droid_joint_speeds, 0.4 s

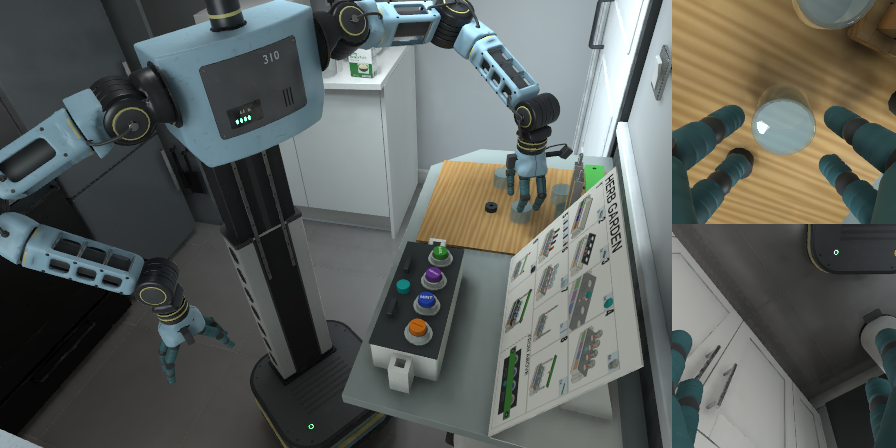R joints -10 84 -50 128 -141 53 149, 212 -319 -5, 0 0 -100, 0 100 0, 112, tips 19 -66 131, 19 66 131, -19 66 131, -19 -66 131. L joints 33 82 -59 93 -99 65 -23, 391 477 71, 0 0 -100, 83 -56 0, 49, tips 18 33 131, 19 -33 131, -19 -33 131, -19 33 131. Torso joints 903. Base. Camera 906 -324 761, -68 38 -62, 57 81 -14

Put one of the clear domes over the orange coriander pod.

[0.00, 0.00, 0.00, 0.00, 0.00, 0.00, 0.00, 0.00, 0.000, 0.000, 0.000, 0.000, 0.000, 0.000, 0.000, 0.000, 0.000, 0.000, 0.000, 0.000, -0.04, -0.09, -0.03, -0.11, -0.05, -0.07, -0.02, 0.56, 0.000, 0.000, 0.000, 0.000, 0.000, 0.000, 0.000, 0.000, 0.000, 0.000, 0.000, 0.000, 0.000, 0.000, 0.000, 0.000]
